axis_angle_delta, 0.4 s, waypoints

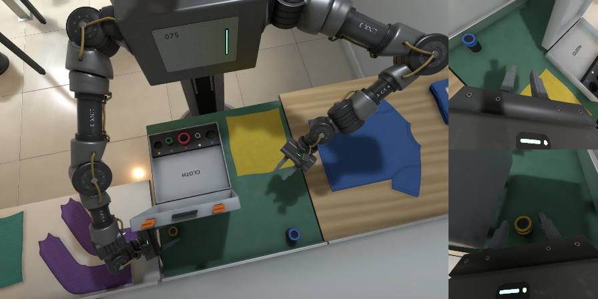R 588 -225 29, -23 82 -52, 96 27 0, 61. L 467 210 148, 40 -58 -71, -82 -57 0, 29. Base. Camera 601 -17 1008, -29 5 -96, 20 98 -1

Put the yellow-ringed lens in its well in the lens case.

right position: 0.0 0.0 -0.2; rotation: -0.19 -0.87 -0.44 0.1; gripper: 2.6
left position: 0.0 0.0 0.0; rotation: 0.89 -0.26 -0.37 0.2
base: 0.0 0.0 0.0
